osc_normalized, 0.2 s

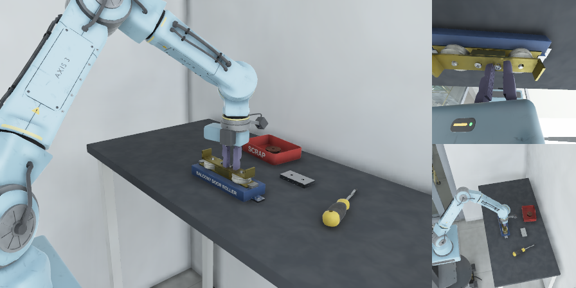R 586 53 61, 0 0 -100, 28 -96 0, 17. Base. Camera 9 -577 412, 60 73 -33, 77 -63 1

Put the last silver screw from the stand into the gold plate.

[0.020, 0.012, 0.006, -0.001, -0.001, 0.662, 0.54, 0.000, 0.000, 0.000]
